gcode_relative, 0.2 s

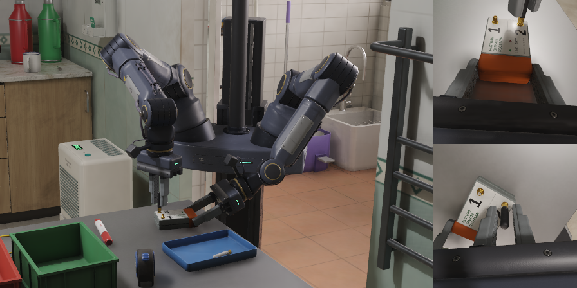R 613 -103 882, 0 0 -100, -46 -89 0, 19. L 593 -18 840, 40 -80 -44, -89 -45 0, 64. Camera 2257 308 1504, -95 -16 -27, -17 99 2

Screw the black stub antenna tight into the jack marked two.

T1 G91 G1 X-0.1 Y-0.2 Z-0.2 A0.0 B0.0 C11.5 S13.5
T2 G91 G1 X0.0 Y0.0 Z0.0 A0.0 B0.0 C0.0 S54.5
